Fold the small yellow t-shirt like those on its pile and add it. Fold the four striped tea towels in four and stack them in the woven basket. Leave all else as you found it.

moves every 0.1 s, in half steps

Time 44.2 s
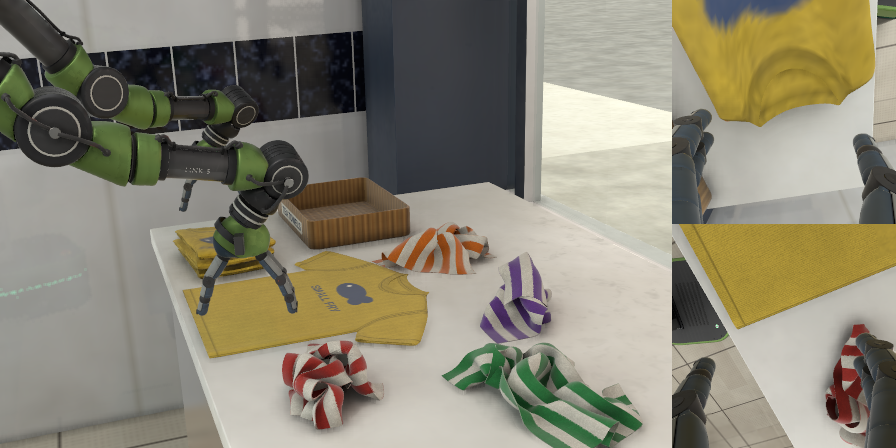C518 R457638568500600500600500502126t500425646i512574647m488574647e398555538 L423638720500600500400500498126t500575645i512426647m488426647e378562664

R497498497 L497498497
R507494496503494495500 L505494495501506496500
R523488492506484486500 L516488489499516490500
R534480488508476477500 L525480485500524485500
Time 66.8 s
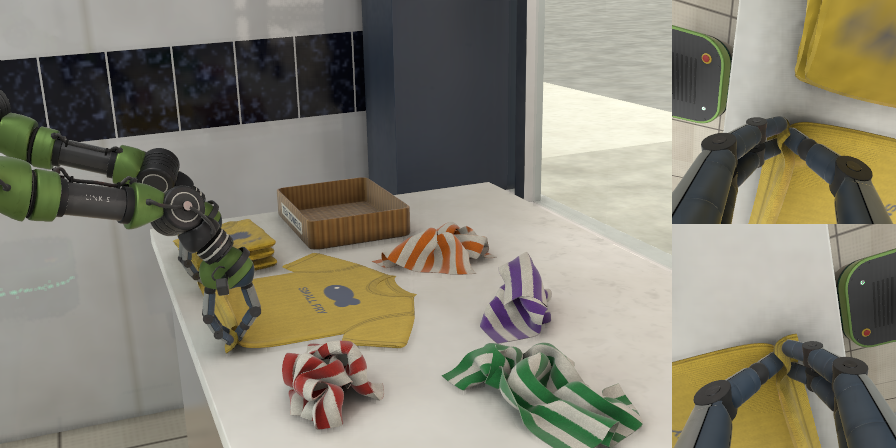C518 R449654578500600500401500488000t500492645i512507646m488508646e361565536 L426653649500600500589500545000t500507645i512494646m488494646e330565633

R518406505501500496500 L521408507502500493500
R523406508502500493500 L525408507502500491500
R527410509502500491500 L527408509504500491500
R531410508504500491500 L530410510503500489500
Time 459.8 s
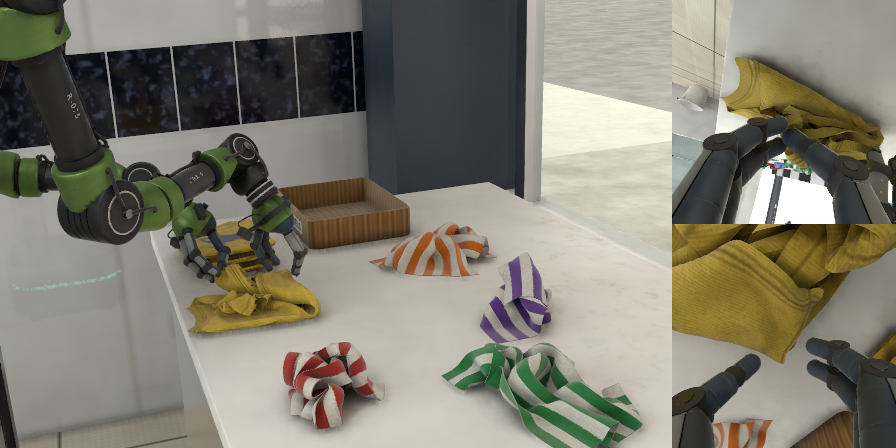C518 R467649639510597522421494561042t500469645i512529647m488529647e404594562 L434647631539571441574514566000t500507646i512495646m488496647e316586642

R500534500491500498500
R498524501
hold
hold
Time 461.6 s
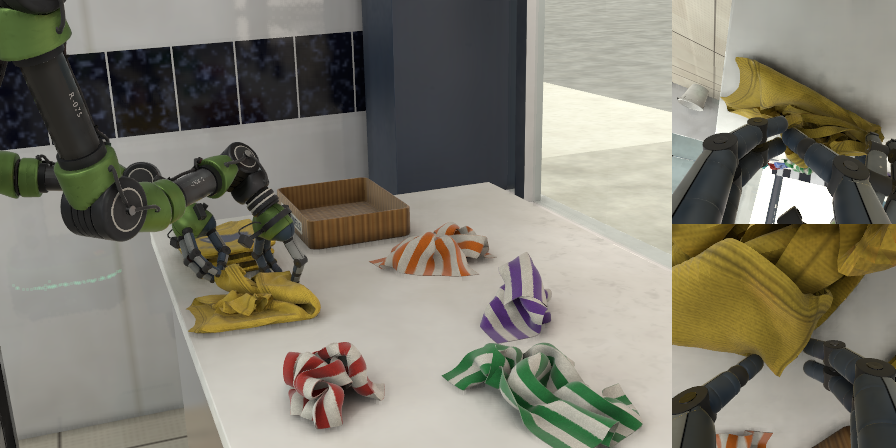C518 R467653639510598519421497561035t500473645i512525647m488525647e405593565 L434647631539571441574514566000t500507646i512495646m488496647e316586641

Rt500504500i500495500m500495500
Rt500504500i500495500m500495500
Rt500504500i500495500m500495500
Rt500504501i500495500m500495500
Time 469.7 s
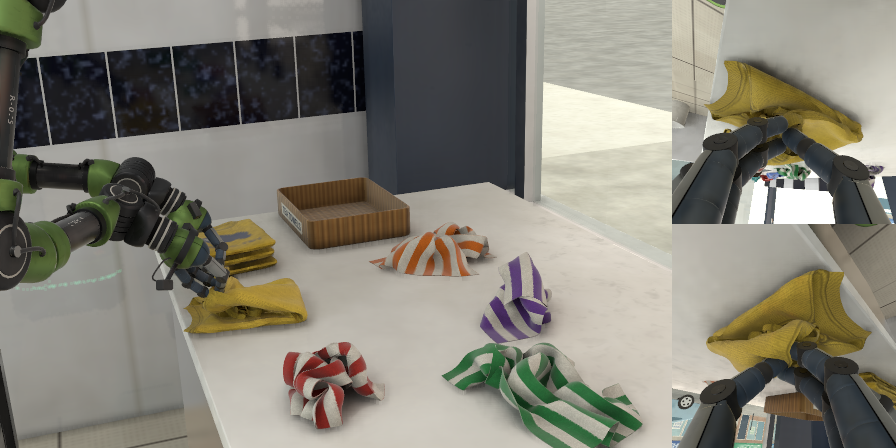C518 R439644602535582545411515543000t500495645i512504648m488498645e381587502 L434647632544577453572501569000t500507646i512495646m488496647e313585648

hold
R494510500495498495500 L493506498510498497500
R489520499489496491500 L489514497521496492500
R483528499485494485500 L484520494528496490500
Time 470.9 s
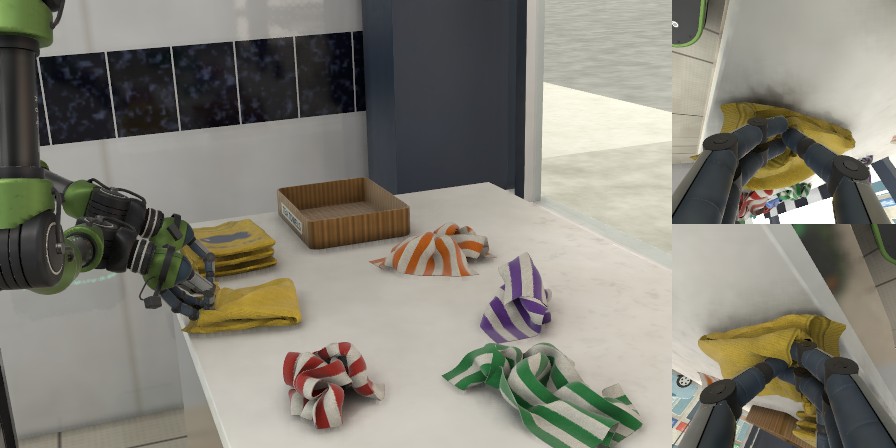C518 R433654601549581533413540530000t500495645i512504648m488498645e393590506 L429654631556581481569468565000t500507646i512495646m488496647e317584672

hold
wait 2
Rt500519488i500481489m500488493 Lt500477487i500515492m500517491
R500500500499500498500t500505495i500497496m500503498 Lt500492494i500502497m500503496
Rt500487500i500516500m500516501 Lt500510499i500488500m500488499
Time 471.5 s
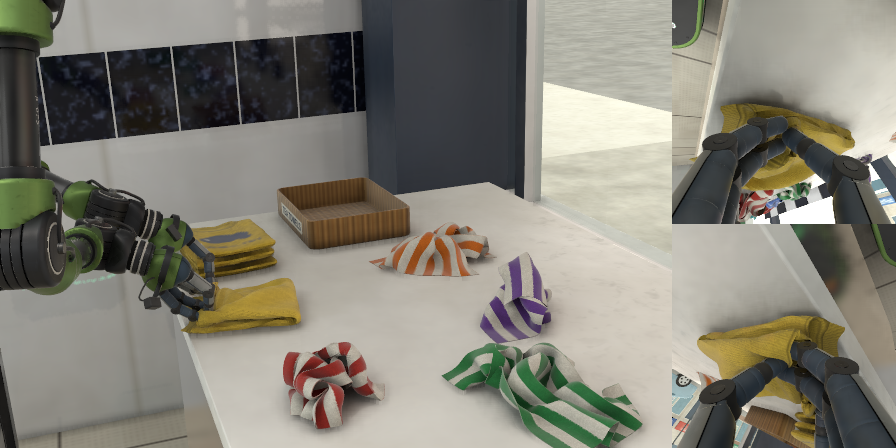C518 R433654601549581533413540529000t500495644i512504648m488500645e393590506 L429654631556581481569467565000t500507646i512494646m488495647e317584672

R499500498t500483501i500521500m500521501 Lt500517500i500483501m500482500
Rt500478502i500519499m500521502 Lt500520501i500482501m500480500
R498498499t500487501i500510499 L498500501t500512501i500489501m500488501
R496498499t500495501 L496500499t500504500i500496500m500496500
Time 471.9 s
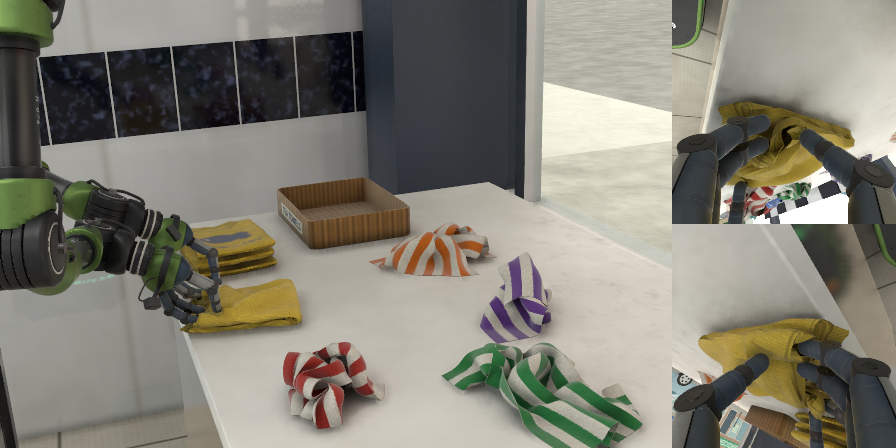C518 R433654601549581532414541529029t500476645i512523646m488521646e393590506 L429654631556581481569467565030t500525646i512477646m488477646e317584672

R493500498m500502500 L492500500
R491500496m500499500 L489500499t500499500
R489502497t500504498i500497499m500496499 L487500499
R484502496i500496499 L485502498
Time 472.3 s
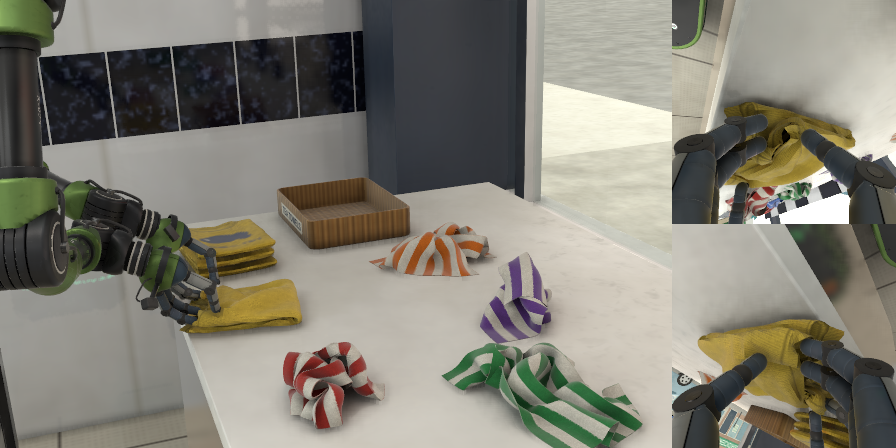C518 R432654600549581532414541529029t500476646i512523646m488522646e394590506 L428654631556581481569467565031t500524646i512477647m488477647e317583674

R480502495t500502499i500497500m500497500 L481502499
R476502494i500499500m500499500 L475502499
R471502494t500499501i500501501 L470502498
R467502493 L466502497
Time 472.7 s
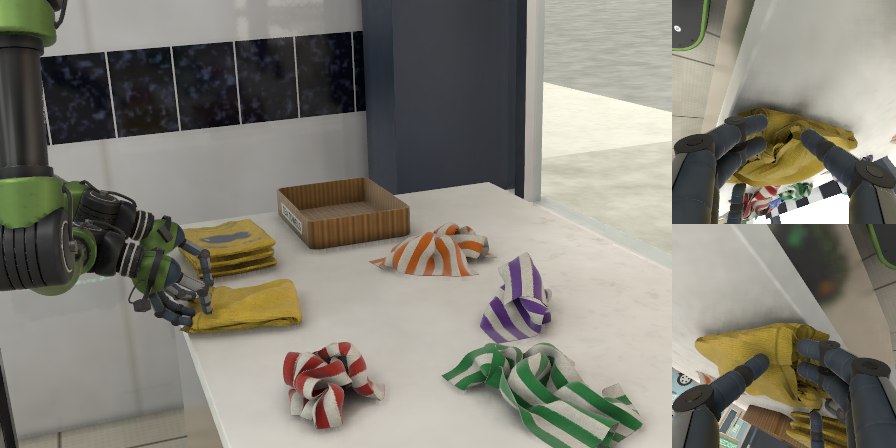C518 R429654600549581533414541529025t500478645i512520646m488519646e397590506 L424654631556581481569467565030t500524646i512477647m488477647e318582678

R467500493m500501500 L466500497
R472486489504506505500 L468486503495496504500
R481470485510510512500t500499501i500502500m500504501 L474468510488490510500
R492448477514516519500 L478448517479484514500
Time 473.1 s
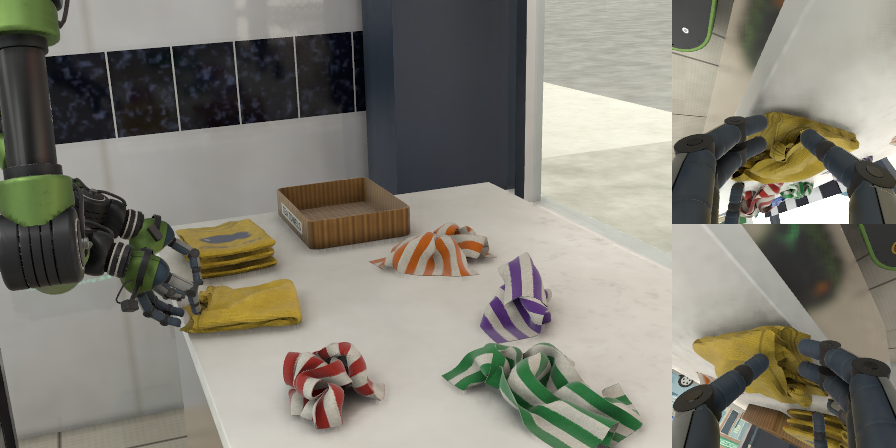C518 R424653598549581533414539532027t500477645i512521647m488520646e400589505 L419653631555581480568470567030t500524646i512477647m488477647e318579684

R498434471517520522500t500499500 L481434522474480518500
R502422470517524524500m500501500 L482424526472476518500
R504424470517524524500 L484424525472476518500
R502442479514518519500 L490442517479484514500
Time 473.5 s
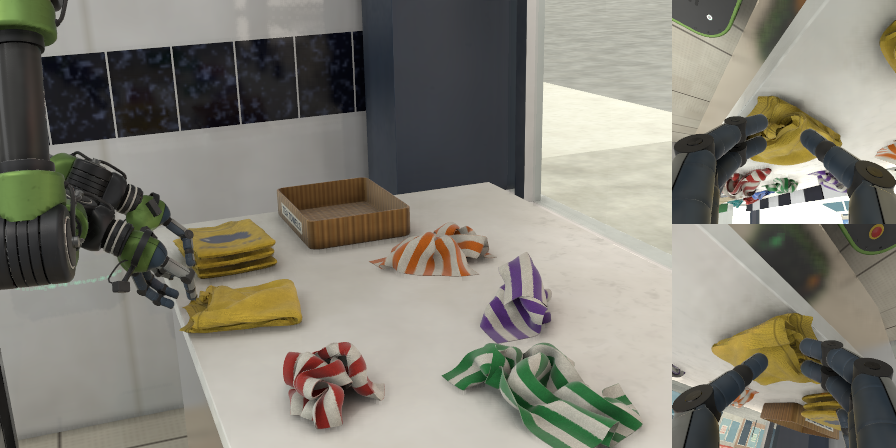C518 R424642594542584535414525545029t500476645i512523647m488523647e399586499 L417642635550583475562486578030t500524646i512477647m488477647e307575678

L494466510
hold
hold
hold
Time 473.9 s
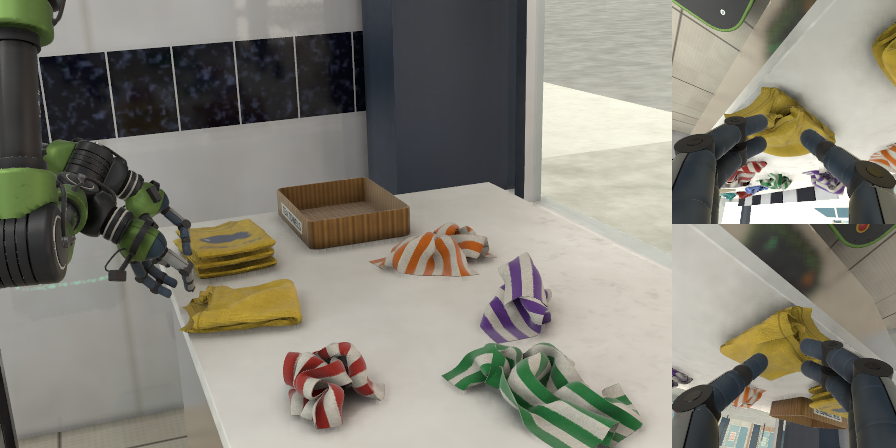C518 R424638593540584536415519549030t500476645i512523647m488523647e398585496 L416638636548583472559493580030t500524646i512477647m488477647e303574673

hold
R506498498505510503500t500495500i500504500m500504500 L503498503490486503500t500504500i500496500m500496500
R510498497510518507500t500487500i500513500m500513500 L504496505481474505500t500513500i500488500m500488500
R515496496515526510500t500479500i500521500m500521500 L507496509473466508500t500521500i500480500m500480500
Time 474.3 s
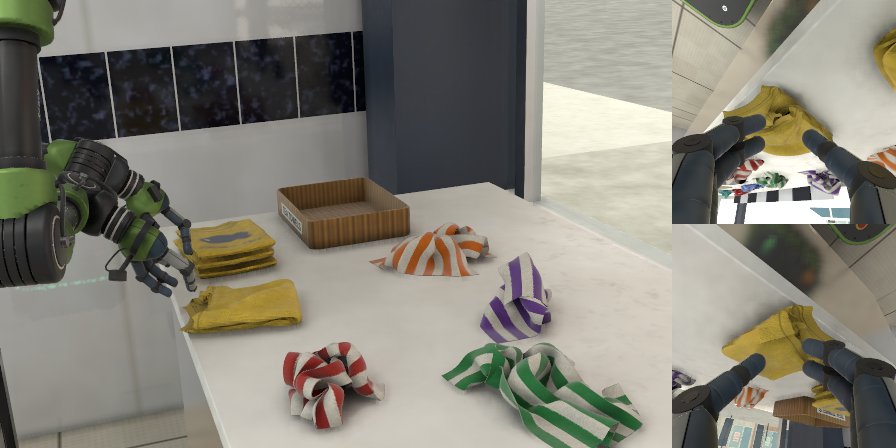C518 R425638593540584536417517553038t500472645i512527647m488527647e397585496 L416638636548583471555497583038t500528646i512473647m488473647e302574672

R515496496518528512500t500480500i500520500m500520500 L507496510469462509500t500524500i500476500m500476500
R517496495518528512500 L507496510467460509500
R515496496518528514500 L507496510468460511500
R516494498518528514500 L507496510468460511500
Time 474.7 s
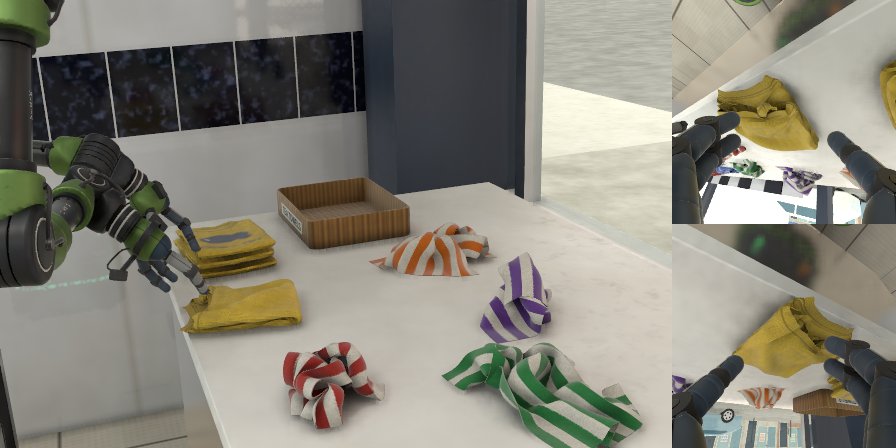C518 R427638592540583538425506566076t500453645i512546647m488546647e392585496 L417637638551580468537514592083t500551646i512451647m488451647e301575664

R516494498518528514500 L507496510468460511500
R518494497518528512500m500501500 L507496510467460509500
R518496497518530512500 L507494510469460509500
R518496497518530512500 L507494510469462509500
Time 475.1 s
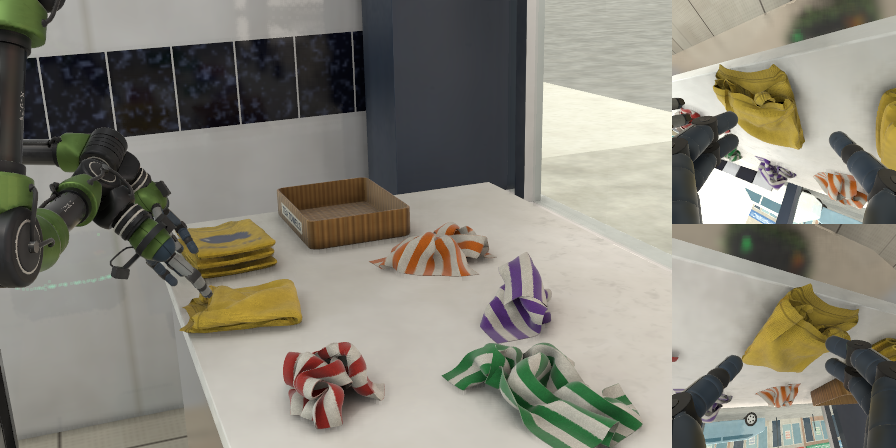C518 R430637592540582541436494576077t500452645i512546647m488546647e388585497 L418637639554577465515532594085t500552646i512450647m488450647e302577656

R515496496518530514500 L505496511467462509500
R515496496518528514500 L506496513467460509500
R516496498518528514500 L507496510468460511500
R514496498518530512500 L507496509468462511500
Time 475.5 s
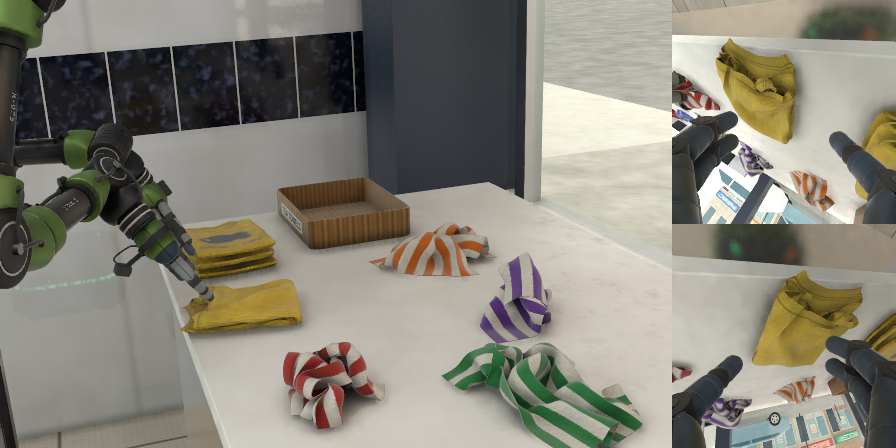C518 R432636591541581542449482584077t500452645i512546647m488547647e383586498 L419636641557574464494548588085t500552646i512450647m488450647e303579649

R510498499517532510500 L505498505466462512500
R506500500519536507500 L504502501466464512500
R501502504518536505500 L503504497464464512500
R499504504516538506500 L503504495464466512500
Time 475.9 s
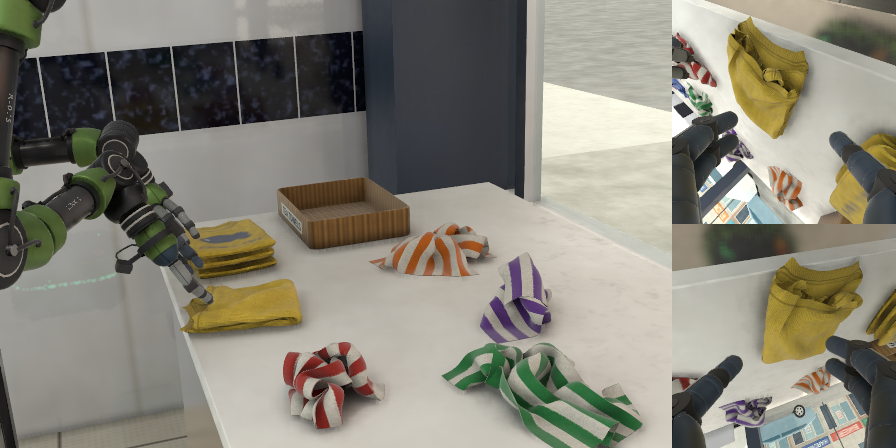C518 R434636591545578542466471590077t500452645i512546647m488547647e381586500 L420636642560571463474561574085t500552646i512450647m488450647e305580643

R497506505516538506500 L501504496464466512500
R497506505517538508500 L500506494465466514500
R497506505516538506500 L500506494465466514500
R497504505516538506500 L502504493462466513500
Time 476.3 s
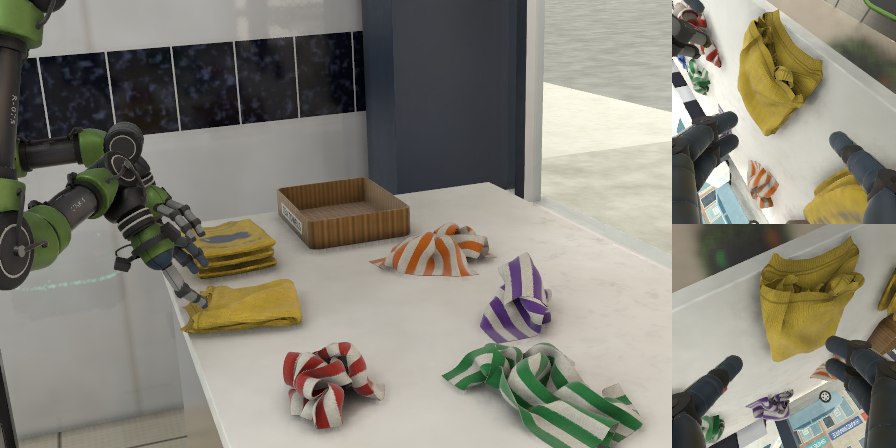C518 R433637592551576539486462592077t500452645i512546647m488547647e383588502 L420637641563568461457572555085t500552646i512449647m488450647e308582638

R498504507516538506500 L502504493462466513500
R497504505516540506500 L502504493462466513500
R497506505516540506500 L500506494465466514500
R497506505517540508500 L500506494464466512500
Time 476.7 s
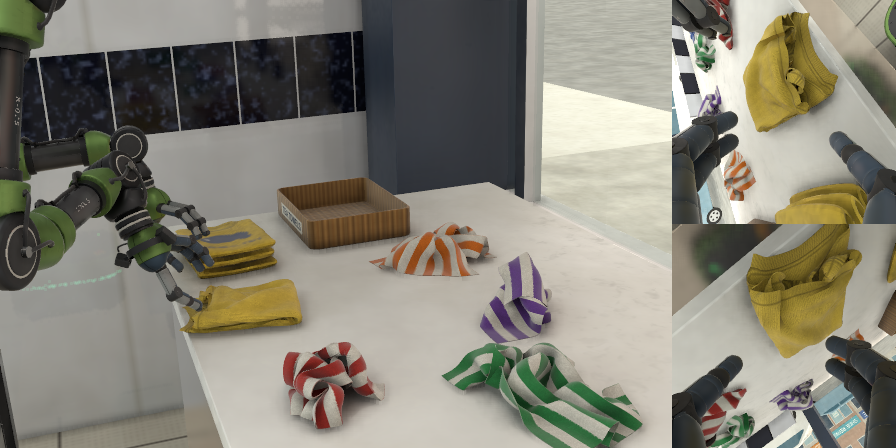C518 R433637592557575534506454589077t500452645i512546647m488547647e384589505 L421637640566564460444577530085t500552646i512449647m488450647e311583634

R496506507519538507500 L502506493464466512500
R493508506519540507500 L502508491466472512500
R491512507519542507500 L503512487470478513500
R488514508519544509500 L503516482474486511500
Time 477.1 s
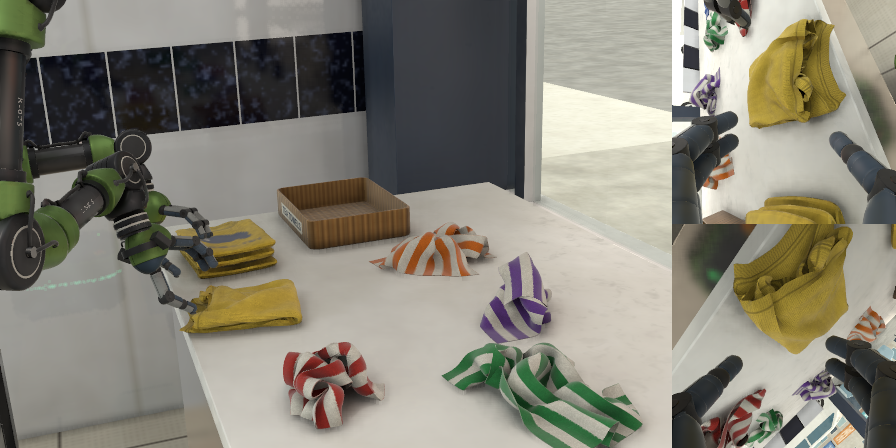C518 R432639593561573529526446580077t500452645i512546647m488547647e384590507 L421639638568561460436576506085t500552646i512449647m488450647e314584631

R486518508520546511500 L502520479476492511500
R486518508520546511500 L502522477476494511500
R484520509520546511500 L502522477478494510500
R484520509520546513500 L502522477478494510500
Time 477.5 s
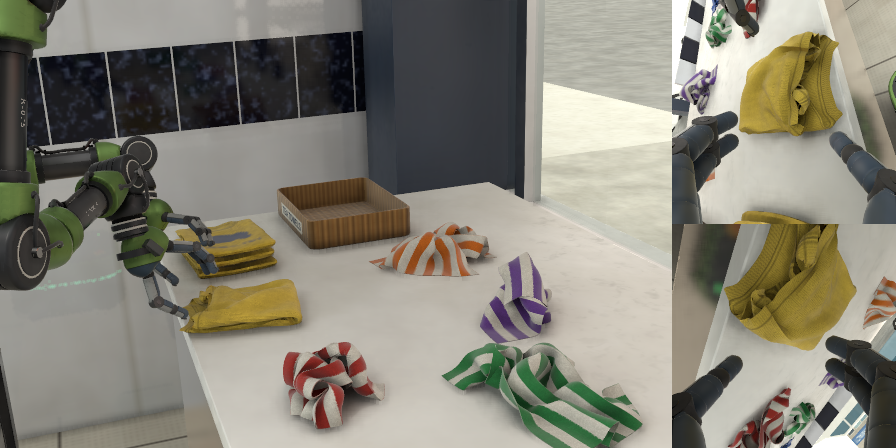C518 R430641594564574521548440565077t500452645i512546647m488547647e385591510 L422642635566560455431572494085t500552646i512449647m488450647e316586631

R484520509520546513500 L502522477478496510500
R486520508520546513500 L502522477478496510500
R486520508520546511500 L502522477478496510500
R486520508520546511500 L502522477478494510500
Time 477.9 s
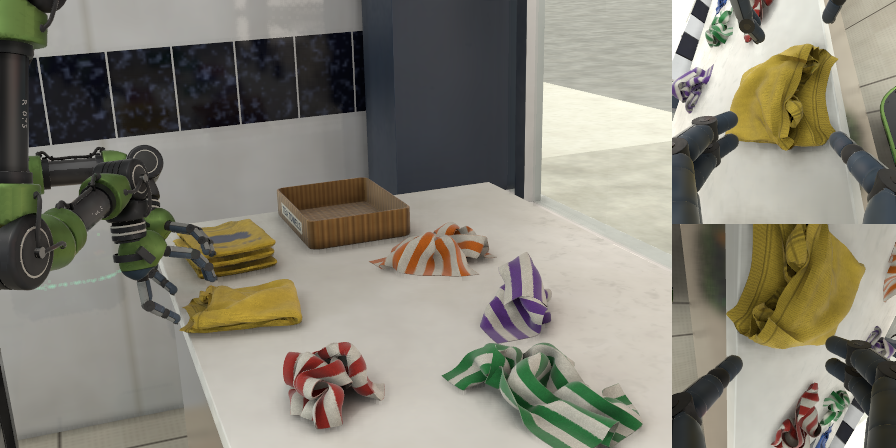C518 R428645596563576514565438544077t500452645i512546647m488547647e385592512 L422645631564558450427567484085t500552646i512449647m488450647e319587632

R486520508520544511500 L500522477480494510500
R487514506515532508500 L499516484486496508500
hold
R496502501 L501502496496500501500
